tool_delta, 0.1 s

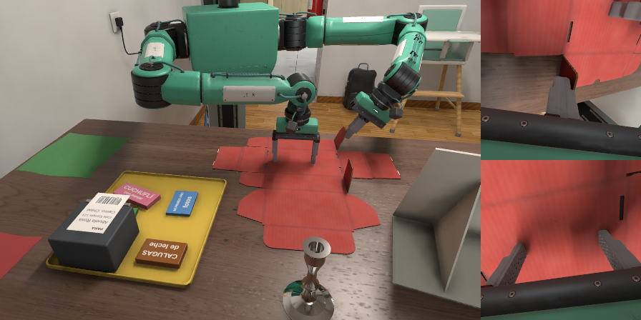R 146 489 771, 0 100 0, -99 0 14, 99. L 321 455 851, -54 84 8, -83 -55 12, 0. Base. Camera 504, -1 54 84, 100 2 0

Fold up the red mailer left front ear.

R500500510500500500501 L500515520499499500500 B500500500
